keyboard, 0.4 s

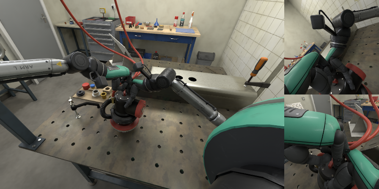R -76 363 403, -61 76 -24, -32 5 95, 77, tips 9 4 124, 21 95 125, 2 98 126, -14 97 121, -27 88 110. L -53 308 399, 22 96 19, -74 29 -61, 0, tips 21 -44 80, 17 -48 125, 6 -43 74, -10 -40 66, -22 -38 60. Base. Head -32 38. Camera 563, 1 64 77, 100 -2 0

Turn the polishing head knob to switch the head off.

R> x15 L> a10 f1 s7
